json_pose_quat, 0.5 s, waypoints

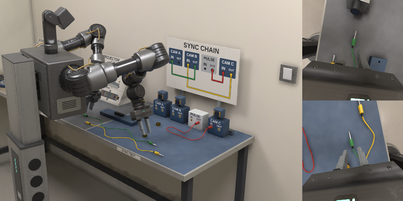R 425 -245 880, 5 -38 -92, -99 -14 1, 29. L 335 223 881, -7 37 -93, 98 20 0, 29. Base. Camera -672 -1846 1745, 54 77 -34, 82 -58 0
{"right": {"position": [0.425, -0.245, 0.880], "rotation": [0.130, 0.742, -0.642, 0.144], "gripper": 0.029}, "left": {"position": [0.335, 0.223, 0.881], "rotation": [0.148, -0.620, -0.761, -0.123], "gripper": 0.029}, "base": [0.000, 0.000, 0.000]}

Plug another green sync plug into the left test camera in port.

{"right": {"position": [0.430, -0.272, 0.838], "rotation": [0.125, 0.745, -0.639, 0.144]}, "left": {"position": [0.331, 0.251, 0.838], "rotation": [0.146, -0.624, -0.758, -0.120]}}
